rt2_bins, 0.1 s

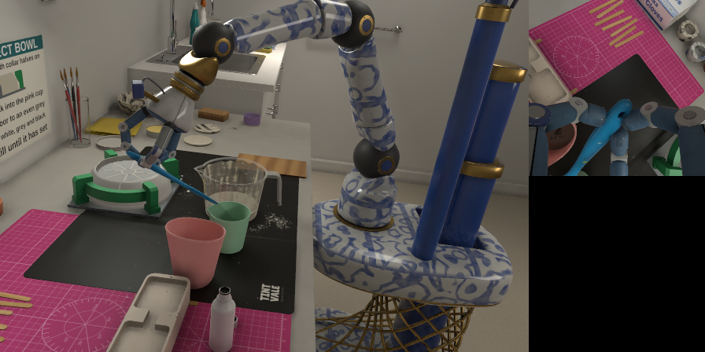R 546 344 218, 43 35 -83, 46 -88 -13, 15, tips 0 -20 130, 10 8 130, -11 9 130. Base. Camera 294 1059 549, 3 -91 -41, -99 -8 10

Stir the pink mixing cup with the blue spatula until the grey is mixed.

0 122 132 136 138 115 142 254 128 128 128 128 128 128 128 128 128 128 128 128
